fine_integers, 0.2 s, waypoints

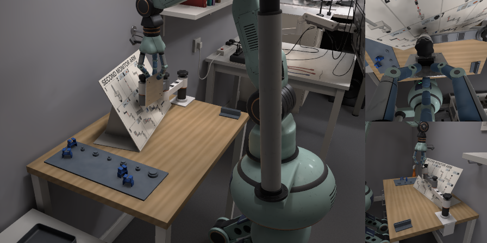R 418 -64 1041, -6 -1 -100, -60 -80 5, 24, tips 0 -20 146, 17 10 146, -17 10 147. Base. Camera -214 1012 1529, 37 -79 -48, -89 -45 5
41754,-6450,104121,29516,-9764,-795,2385,0,-1997,14648,1709,952,14647,-1742,1032,14660,0,0,0

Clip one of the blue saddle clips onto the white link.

42198,-5997,106583,30275,-7347,-746,4161,0,-2861,14647,2481,1433,14644,-2549,1442,14671,-6,19,1
